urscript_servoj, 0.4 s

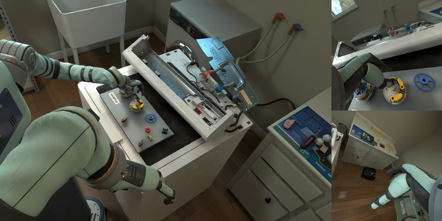R joints 119 67 -80 100 -117 100 -152, 468 -160 529, 0 0 -100, 100 0 0, 81, tips 13 -10 103, 18 89 104, 3 90 105. L joints -9 42 4 117 38 -92 114, 384 458 100, 36 -15 -92, -39 -92 0, 14, tips 12 -20 104, 12 -58 106, 6 -36 59. Torso joints 434. Base. Camera 479 -320 969, 3 63 -77, 99 9 11
servoj([2.0742, 1.1747, -1.3996, 1.7378, -2.0490, 1.7478, -2.6500]) # right
rq_move(0) # right
set_thumb([0.013, -0.010, 0.103]) # right
set_index([0.018, 0.089, 0.104]) # right
set_middle([0.003, 0.090, 0.105]) # right
servoj([-0.1635, 0.7305, 0.0683, 2.0456, 0.6550, -1.5992, 1.9982]) # left
rq_move(210) # left
set_thumb([0.012, -0.020, 0.104]) # left
set_index([0.012, -0.058, 0.106]) # left
set_middle([0.006, -0.036, 0.059]) # left
set_torso([0.434])
set_base([0.000, 0.000, 0.0000])

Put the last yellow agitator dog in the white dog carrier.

servoj([2.0773, 1.1749, -1.3993, 1.7363, -2.0480, 1.7504, -2.6523]) # right
servoj([-0.0361, 0.6710, -0.1259, 2.0676, 0.6087, -1.6049, 1.9463]) # left
rq_move(212) # left
set_thumb([0.012, -0.021, 0.104]) # left
set_index([0.012, -0.057, 0.106]) # left
set_middle([0.005, -0.037, 0.062]) # left
set_torso([0.433])
set_base([0.000, 0.000, 0.0002])
